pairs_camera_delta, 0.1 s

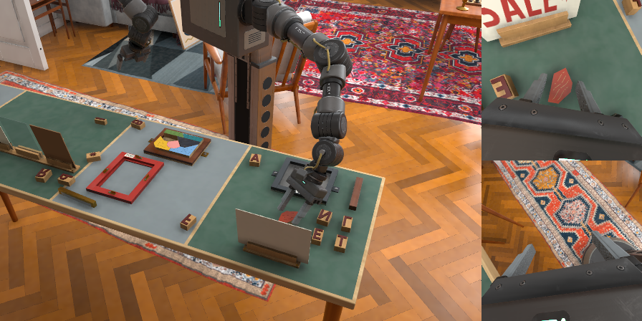R -469 -419 1923, -37 36 86, 78 -39 50, 110. L 140 154 1299, -50 83 24, -55 -52 65, 57. Base. Camera 959, 0 -78 -62

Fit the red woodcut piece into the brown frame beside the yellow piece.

R: position x=+0 y=+0 z=+0 | L: position x=+0 y=+0 z=+0 grip=-23 | base forward=+0 left=+0 turn_left=+0.0
